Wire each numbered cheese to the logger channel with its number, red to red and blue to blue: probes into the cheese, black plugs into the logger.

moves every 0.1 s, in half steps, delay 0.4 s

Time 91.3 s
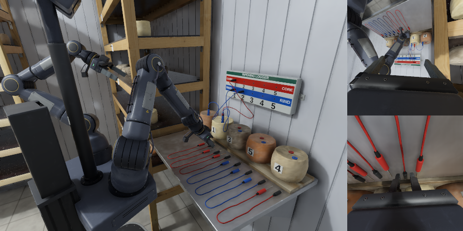C521 R546632464552581526456500590026e475520430 L435533464582558496505500600110e319534448

hold
hold
hold
hold
hold
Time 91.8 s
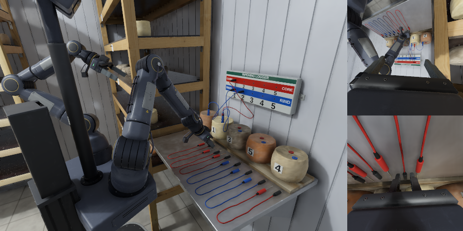C521 R546633464552581526456500590021e475520431 L435533464582558496505500600110e319534448

hold
R498486496
R495466493
R493436486
R494414479
R496398471
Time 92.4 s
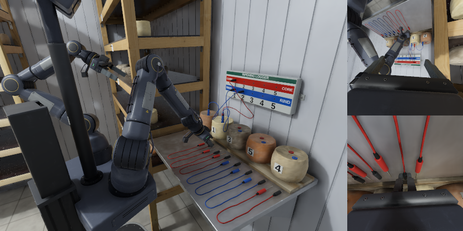C521 R546633464552581526456500590011e475520431 L435533464582557496505500600110e319534448

R501396464
R504398461
R507396461
R505396460
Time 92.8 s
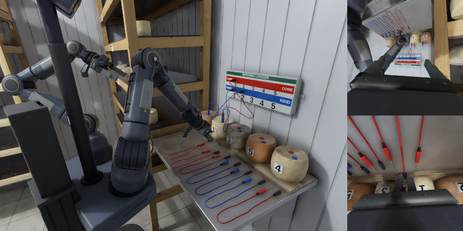C521 R545621462552581526456500590011e472513420 L435533464582558496505500600110e319534449

R505400460e505490386
R507398464e516498385
R507396467e530510387
R508394475499502502500
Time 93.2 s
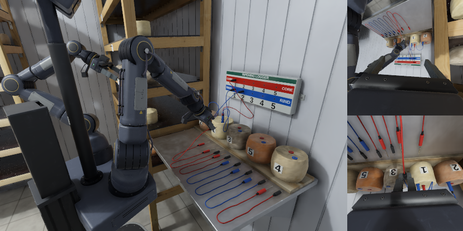C521 R545599454552581526456500590011e470504396 L435533464582557495505500600110e319534449

R508392488
R510392503
R510392519
R517398533
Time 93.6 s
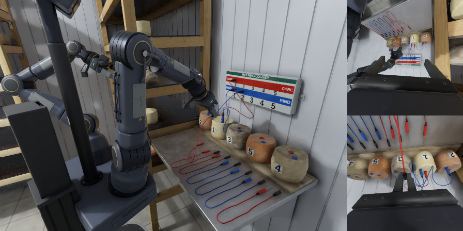C521 R546579447552581526456500590011e473503372 L435533463582557495505500600110e319534449

R528410547
R548436561
R564464570
R574490568
